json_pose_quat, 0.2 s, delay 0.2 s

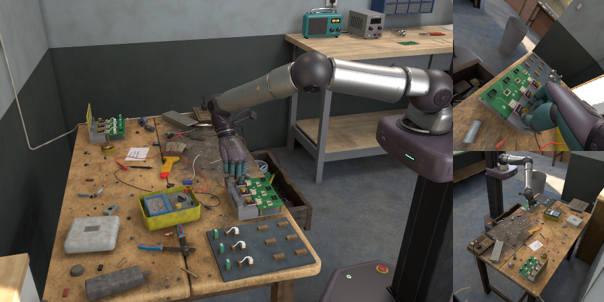R 555 -175 59, 0 0 -100, -12 99 0, 3, tips 16 35 125, 16 61 126, 7 45 70, -10 42 62, -22 41 56. Base. Camera 860 867 714, -22 -86 -46, -97 25 -1
{"arm": {"position": [0.555, -0.175, 0.059], "rotation": [0.001, 0.061, -0.998, -0.002], "gripper": 0.003, "thumb": [0.016, 0.035, 0.125], "index": [0.016, 0.061, 0.126], "middle": [0.007, 0.045, 0.070], "ring": [-0.010, 0.042, 0.062], "little": [-0.022, 0.041, 0.056]}, "base": [0.000, 0.000, 0.000]}

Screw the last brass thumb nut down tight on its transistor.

{"arm": {"gripper": 0.005, "thumb": [0.006, 0.034, 0.124], "index": [0.026, 0.061, 0.126], "middle": [0.007, 0.045, 0.069], "little": [-0.021, 0.041, 0.055]}}
